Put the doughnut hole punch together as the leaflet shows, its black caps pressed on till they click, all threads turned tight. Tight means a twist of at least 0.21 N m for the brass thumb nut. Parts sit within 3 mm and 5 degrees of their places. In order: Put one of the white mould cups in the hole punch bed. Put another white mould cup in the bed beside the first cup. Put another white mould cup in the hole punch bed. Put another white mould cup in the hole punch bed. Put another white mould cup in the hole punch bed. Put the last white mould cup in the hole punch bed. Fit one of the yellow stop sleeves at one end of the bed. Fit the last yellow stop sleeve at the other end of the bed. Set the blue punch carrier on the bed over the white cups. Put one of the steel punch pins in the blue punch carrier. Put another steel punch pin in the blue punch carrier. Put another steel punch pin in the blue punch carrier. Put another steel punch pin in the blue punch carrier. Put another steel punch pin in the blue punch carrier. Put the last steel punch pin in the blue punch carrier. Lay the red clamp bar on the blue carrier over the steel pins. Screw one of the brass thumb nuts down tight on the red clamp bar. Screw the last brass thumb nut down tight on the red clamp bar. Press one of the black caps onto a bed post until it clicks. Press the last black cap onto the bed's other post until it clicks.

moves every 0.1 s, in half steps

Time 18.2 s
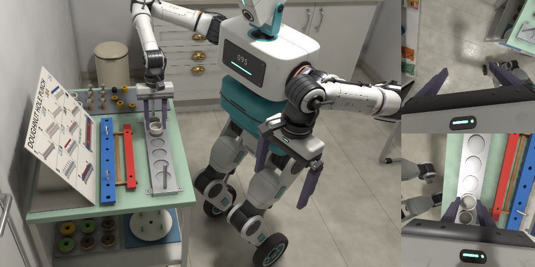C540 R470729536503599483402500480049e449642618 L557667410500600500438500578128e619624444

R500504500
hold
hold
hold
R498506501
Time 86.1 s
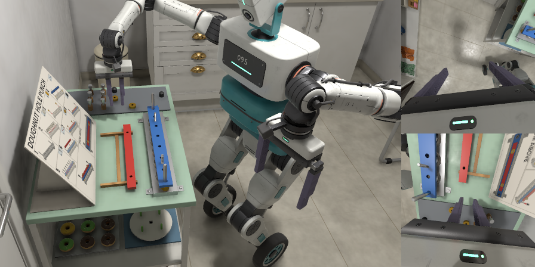C540 R429718558500600500402500479029e453639628 L557667410500600500438500578128e619624444

R432504567
R436502561
R445506552
R458512542
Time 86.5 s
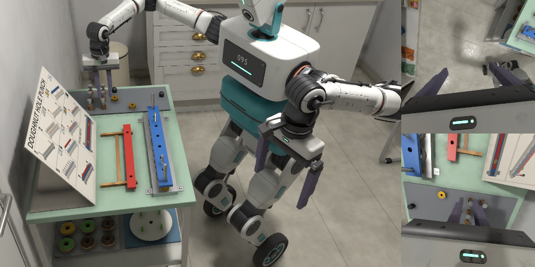C540 R415719571500600500402500479029e454643634 L557667410500600500438500578128e619624444

R473516528
R488518512
R495514503
hold
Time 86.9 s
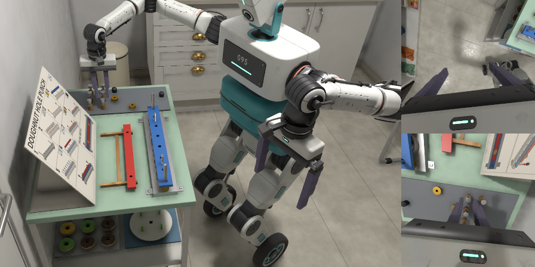C540 R413722574500600500402500479029e454644635 L557667410500600500438500578128e619624444

R500502500
hold
hold
R501516497
R501530497
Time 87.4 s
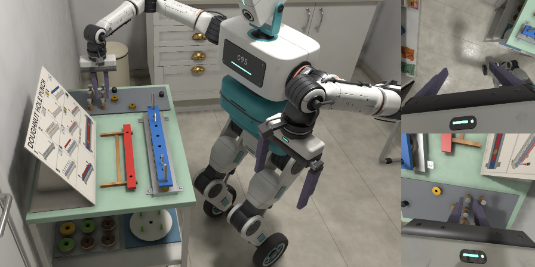C540 R413724574500600500402500479029e454645635 L557667410500600500438500578128e619624444

R500524500
R500512500
R500506500
hold
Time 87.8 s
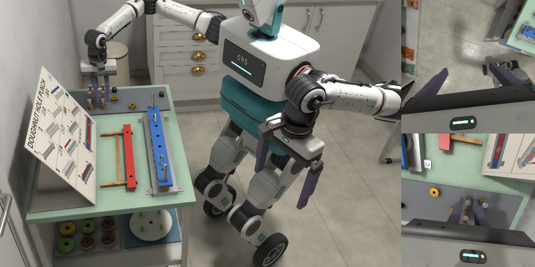C540 R413728574500600500402500479029e454646635 L557667410500600500438500578128e619624444

hold
R500498500500502500484
hold
hold
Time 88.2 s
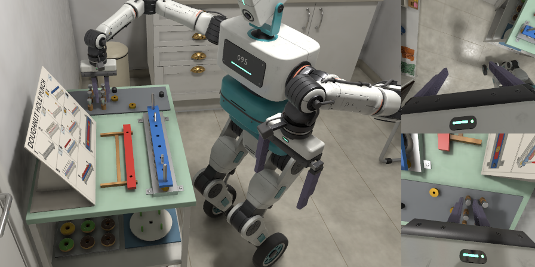C540 R413728574500600500402500480029e454646635 L557667410500600500438500578128e619624444

hold
hold
hold
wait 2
R500474500
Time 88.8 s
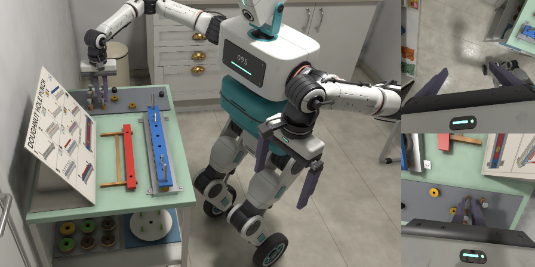C540 R413727574500600500402500480017e454646635 L557667410500600500438500578128e619624444

R505450497
R529450487e508478507
R557462476
R577472467
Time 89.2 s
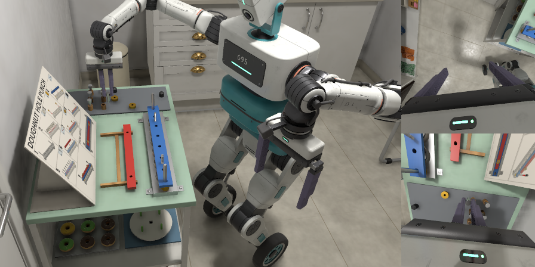C540 R422717570499600500402499480017e455642636 L557667410500600500438500578128e619624444

R590480461
R593484459
R594484461e500478485
R595484458
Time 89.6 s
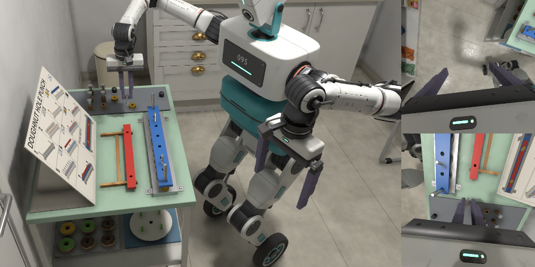C540 R442713561499600500402499480017e456639635 L557667410500600500438500578128e619624444

R595486458
R588488462
R581488465
R565492470
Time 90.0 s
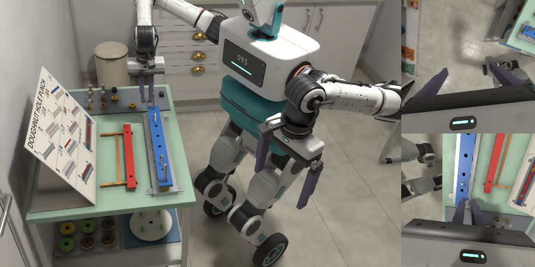C540 R461710553499600500402499480017e454634628 L557667410500600500438500578128e619624444

R551500476
R529510487e498490481
R511518495
R502514499
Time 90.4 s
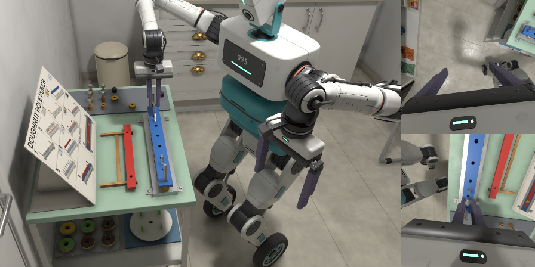C540 R467713550500600500402500480017e454632623 L557667410500600500438500578128e619624444

R500508500
R500504500
R500504500
hold
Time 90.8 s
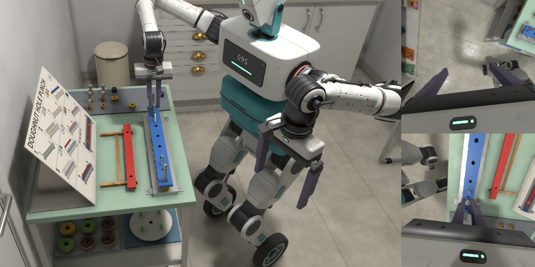C540 R467714550500600500402500480017e453633623 L557667410500600500438500578128e619624444

hold
hold
R500506500
R501514502
R501516502
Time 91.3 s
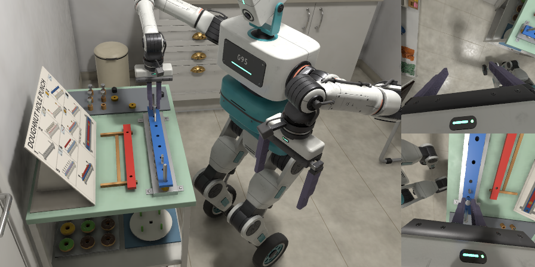C540 R467716550500600500402500480017e453633623 L557667410500600500438500578128e619624444

R500514500
R500522500
R500532500
R499534498
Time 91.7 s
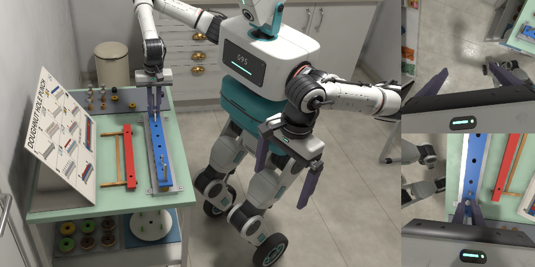C540 R467722550500600500402500480017e452635622 L557667410500600500438500578128e619624444

R499530498
R500520500
R500508500
R500502500
hold
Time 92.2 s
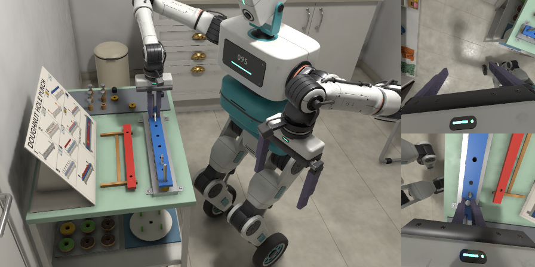C540 R467725550500600500402500480017e451637621 L557667410500600500438500578128e619624444

hold
R500502500500500500513
hold
hold
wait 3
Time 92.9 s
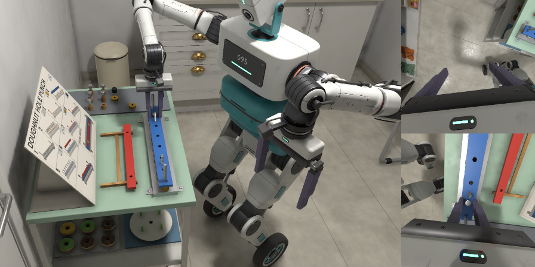C540 R467726550500600500402500480030e451637621 L557667410500600500438500578128e619624444

R500496500
R500490500
R486478504
R462462509e510488522
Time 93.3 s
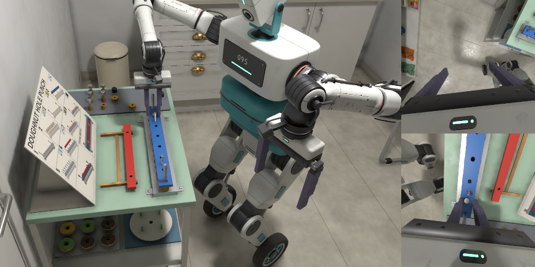C540 R465722551500600500402500480030e452637622 L557667410500600500438500578128e619624444

R435462512
R411478517
R399494525
R399502534
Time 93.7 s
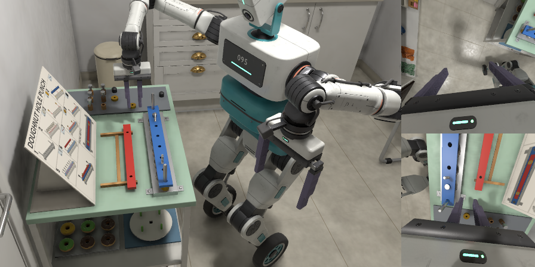C540 R445718555501600500402501480030e453638628 L557667410500600500438500578128e619624444

R403502543
R411502555e509510529
R417502565
R424502573
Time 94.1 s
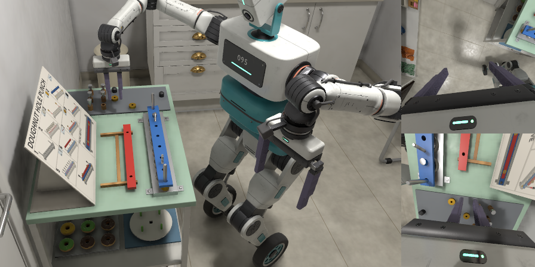C540 R425718568501600500402501480030e455641635 L557667410500600500438500578128e619624444

R432504578
R440502574
R449504566
R460512552
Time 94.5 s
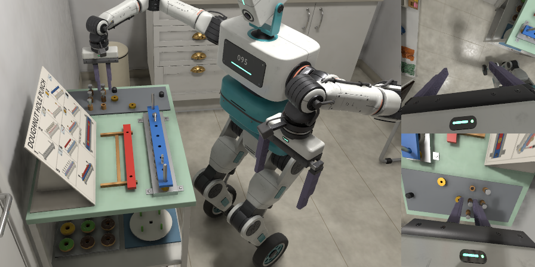C540 R413719584501600500402501480030e458646643 L557667410500600500438500578128e619624444

R473518532
R487520515
R495514504
R500506500
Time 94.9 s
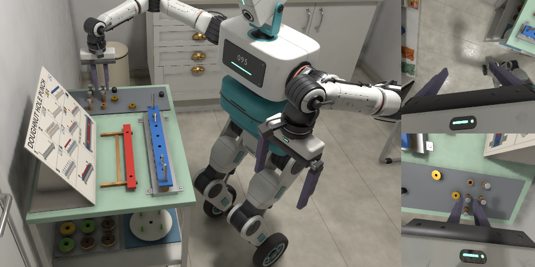C540 R410723587500600500402500480030e458647644 L557667410500600500438500578128e619624444

hold
hold
hold
R500516500
R500530500
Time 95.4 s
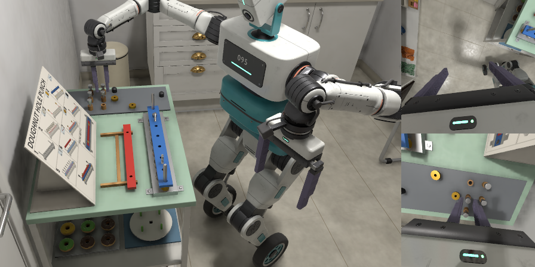C540 R410725587500600500402500480030e458648644 L557667410500600500438500578128e619624444

R500524500
R500512500
R500506500
hold
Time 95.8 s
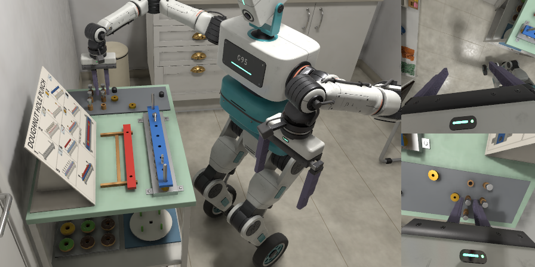C540 R410728587500600500402500480030e458649644 L557667410500600500438500578128e619624444

hold
R500498500500500500483
hold
R500500500
hold
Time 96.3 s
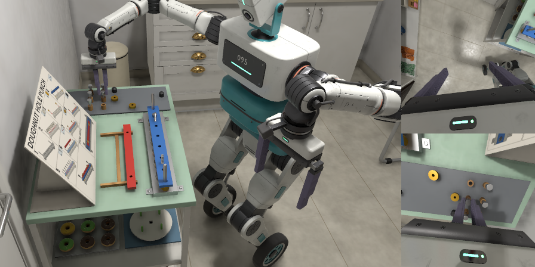C540 R410728587500600500402500480017e458649644 L557667410500600500438500578128e619624444

hold
hold
R500474500
R502450495
R513450470
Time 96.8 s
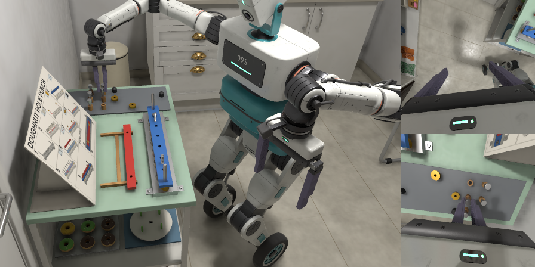C540 R410722587500600500402500480017e458648644 L557667410500600500438500578128e619624444

R526462442
R536476420e483472457
R541484408e480472447
R548488407e482476447
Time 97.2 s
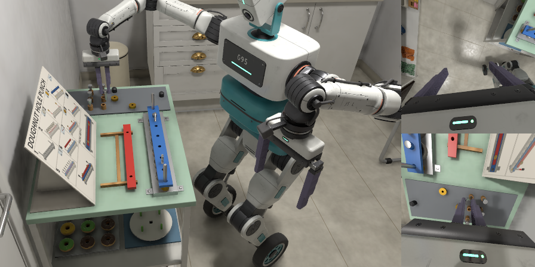C540 R417716570500600501402500480017e455642635 L557667410500600500438500578128e619624444

R555490413e486480451
R565490421e491480456
R576488430e493482461
R585488441e496480469
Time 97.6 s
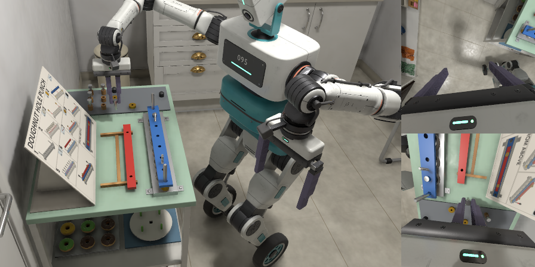C540 R432713552500600501402500480017e452638624 L557667410500600500438500578128e619624444

R592490451e499478470
R593488459
R594488461
R591490464
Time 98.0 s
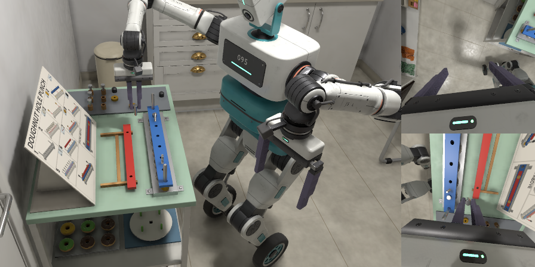C540 R453711543499600500402500480017e452633617 L557667410500600500438500578128e619624444

R582492469
R567498473
R553504480
R530512488e502492481
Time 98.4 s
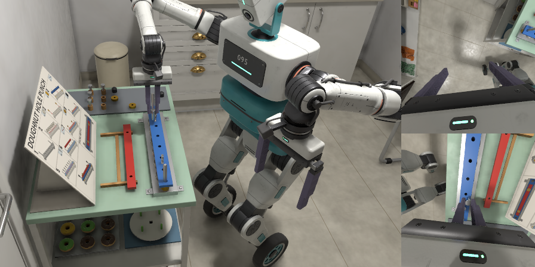C540 R468711537500600500402500480017e452630609 L557667410500600500438500578128e619624444

R511516495
R502512499
R500508500
R500506500
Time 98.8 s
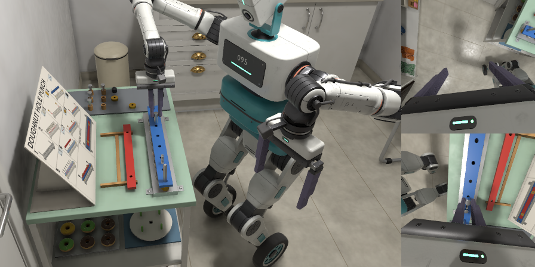C540 R470713536500600500402500480017e452630607 L557667410500600500438500578128e619624444

hold
hold
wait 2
R500506500
R498514501
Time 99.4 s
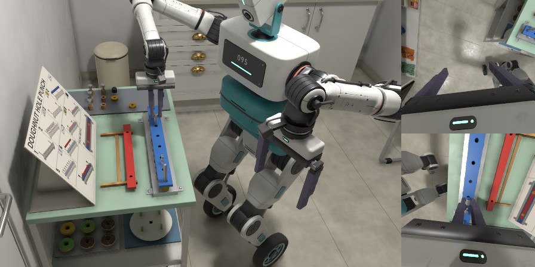C540 R470714536500600500402500480017e452630607 L557667410500600500438500578128e619624444

R500516500
R500516500
R500522500
R500532500
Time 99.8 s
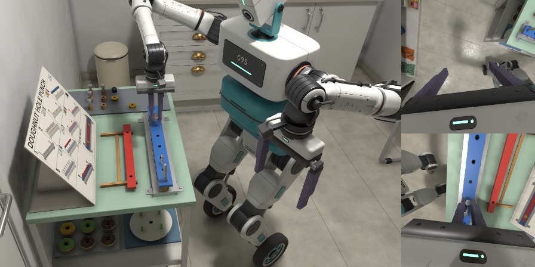C540 R470719536500600500402500480017e451632606 L557667410500600500438500578128e619624444

R500536500
R500530500
R500520500
R500508500
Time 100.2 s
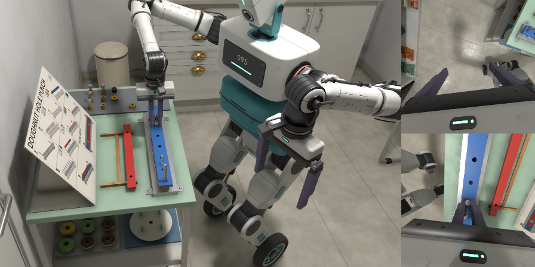C540 R470725536500600500402500480017e450635605 L557667410500600500438500578128e619624444

R500502500
hold
hold
R500500500500500500513
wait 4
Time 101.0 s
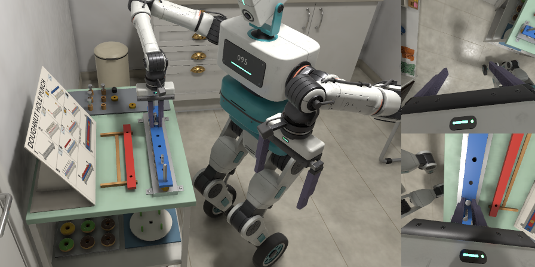C540 R470725536500600500402500480030e450635605 L557667410500600500438500578128e619624444

hold
R500498500
R500492500
R495470503
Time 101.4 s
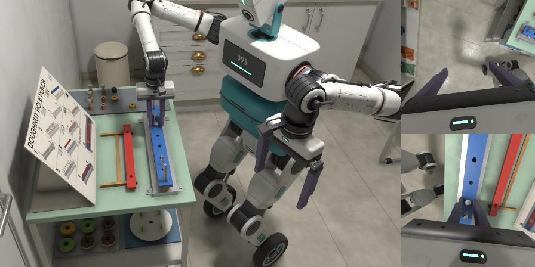C540 R470724536500600500402500480030e450635605 L557667410500600500438500578128e619624444

R487440506
R466432518
R438446533e509488553
R416472543e506502557
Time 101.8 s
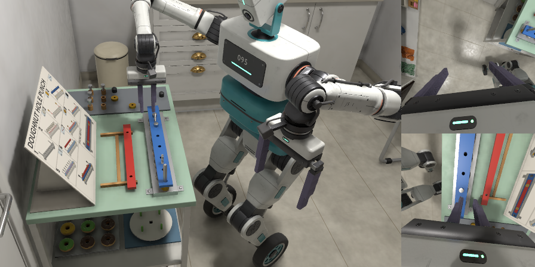C540 R459711541500600500402500480030e452632614 L557667410500600500438500578128e619624444

R407496547e503518554
R404512549e501524546
R402516550
R404514549
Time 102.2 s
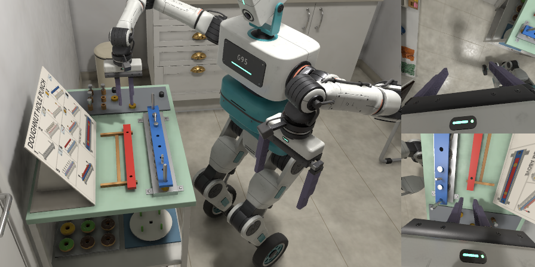C540 R438713552501600500402501480030e452636625 L557667410500600500438500578128e619624444

R404514549
R403514547
R405514546
R407514547e498508501
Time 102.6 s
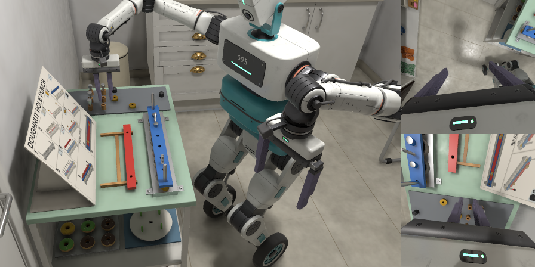C540 R416716563501600500402501480030e452641628 L557667410500600500438500578128e619624444

R413512545
R424512535
R442518527
R462520518
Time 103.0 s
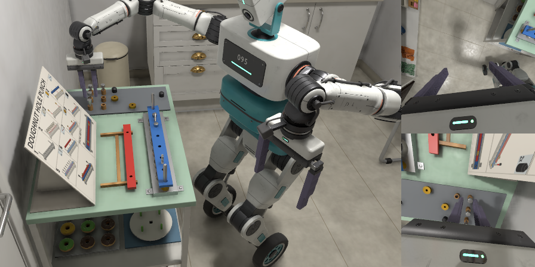C540 R401720571501600500402501480030e451643626 L557667410500600500438500578128e619624444

R482522508
R496516500
hold
hold
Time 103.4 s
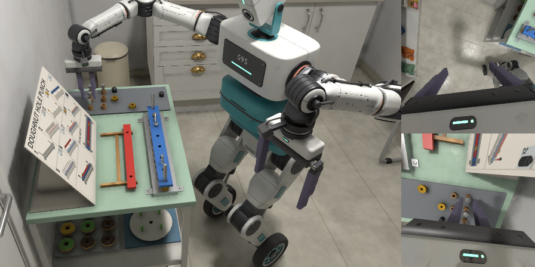C540 R400723571500600500402500480030e451645625 L557667410500600500438500578128e619624444

R500500500
hold
R500508500
R500524500
R500528500
